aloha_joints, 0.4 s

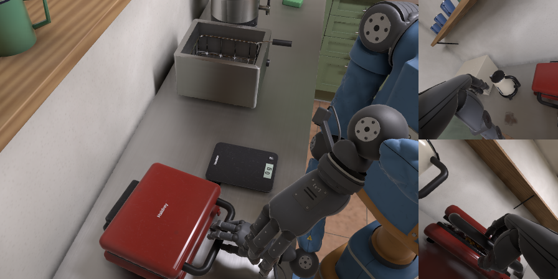R joints 16 0 -50 55 -76 -98 114, 462 -220 82, 48 -66 -57, 34 -46 82, 40, tips 16 19 124, 26 75 125, 6 75 125, -13 40 67. L joints 103 14 -90 103 -114 90 -91, 476 -16 449, 0 0 -100, -100 0 0, 96, tips 17 13 122, 29 -106 124, 6 -107 125, -18 -107 121. Torso joints 629. Camera 728 185 991, -34 -59 -73, -87 50 0
[1.799, 0.238, -1.567, 1.791, -1.992, 1.568, -1.589, 1.00, 0.017, 0.013, 0.122, 0.029, -0.106, 0.124, 0.006, -0.107, 0.125, -0.018, -0.107, 0.121, 0.272, 0.000, -0.878, 0.960, -1.323, -1.706, 1.996, 0.42, 0.016, 0.019, 0.124, 0.026, 0.075, 0.125, 0.006, 0.075, 0.125, -0.013, 0.040, 0.067, 0.629]

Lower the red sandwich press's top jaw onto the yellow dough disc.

[1.798, 0.237, -1.568, 1.790, -1.993, 1.567, -1.588, 1.00, 0.017, 0.013, 0.122, 0.029, -0.106, 0.124, 0.006, -0.107, 0.125, -0.018, -0.107, 0.121, 0.204, 0.052, -0.894, 1.330, -1.290, -1.778, 1.742, 0.65, 0.016, 0.005, 0.124, 0.027, 0.088, 0.125, 0.006, 0.088, 0.125, -0.013, 0.040, 0.066, 0.630]
